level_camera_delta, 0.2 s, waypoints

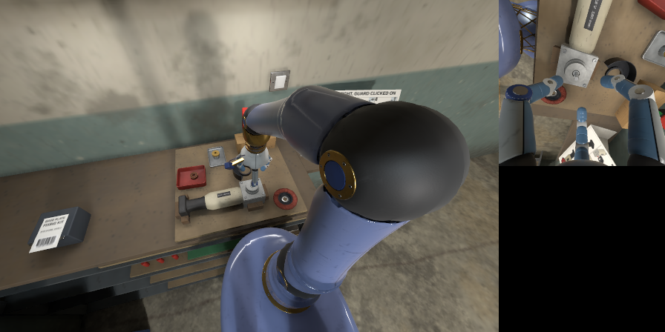R 14 532 390, -3 100 9, -3 -9 100, 65, tips 0 -41 146, 35 20 147, -35 20 146. Base. Head -14 52. Camera 697, 0 78 62, 100 0 0

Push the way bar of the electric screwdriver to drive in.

R498499513505479499507t500496500i504502500m496502500 B500500500 E499500
